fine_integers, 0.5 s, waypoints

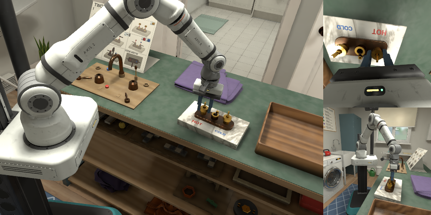R 587 275 71, 0 0 -100, -97 25 0, 32. Base. Camera 461 -622 753, -5 79 -61, 99 10 6
58661,27539,7143,19170,-24869,45,3205,0,0,0

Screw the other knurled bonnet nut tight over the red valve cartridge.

58600,27656,7125,10996,-29401,32,4705,24,1,3
